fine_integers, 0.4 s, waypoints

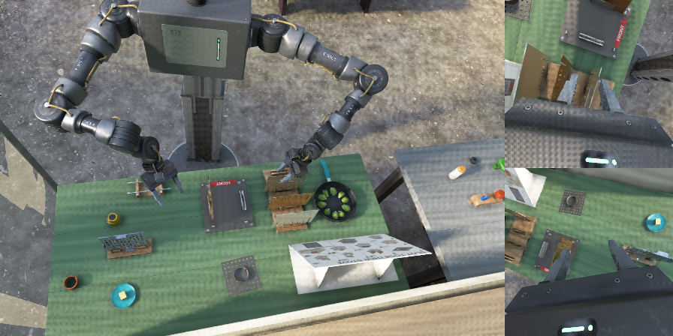R 573 -55 318, 43 38 -82, 66 -75 0, 70. L 407 367 216, 12 -41 -90, -96 -28 0, 40. Base. Camera 1062 110 1460, -48 9 -87, -1 99 11
57330,-5469,31794,-26244,-9917,-8340,7000,40724,36655,21587,22586,-17012,5075,4024,0,0,0

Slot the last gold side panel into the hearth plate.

57350,-5494,31784,-26244,-9915,-8338,7000,40342,38065,20557,21802,-17857,4916,4024,21,0,1
